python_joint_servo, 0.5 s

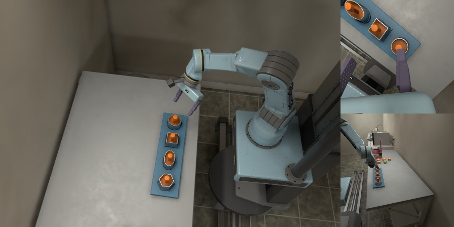R joints -50 23 -76 130 52 66 44, 466 3 196, 38 38 -84, 73 -68 2, 72. Torso joints 466. Base. Camera 498 733 1276, -1 -52 -85, -99 -8 6
arm.servo_j([-0.880, 0.394, -1.323, 2.269, 0.915, 1.151, 0.769])
arm.gripper.move(0.072)
torso.move(0.466)
base.move(0.000, 0.000, 0.000)

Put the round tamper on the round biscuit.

finish()
